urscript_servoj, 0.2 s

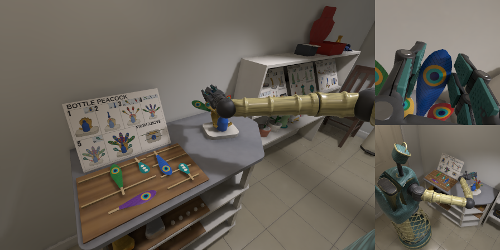R joints 77 57 86 105 -11 64 73, 930 -362 1026, 96 -26 -8, -19 -86 47, 43. Torso joints 676. Base. Camera 204 158 1376, 74 -40 -54, -45 -89 4
servoj([1.3463, 0.9889, 1.5084, 1.8326, -0.1956, 1.1228, 1.2688])
rq_move(158)
set_torso([0.676])
set_base([0.000, 0.000, 0.0000])

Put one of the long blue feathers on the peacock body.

servoj([1.3474, 0.9887, 1.5081, 1.8317, -0.1921, 1.1225, 1.2681])
rq_move(178)
set_base([0.000, 0.000, -0.0001])
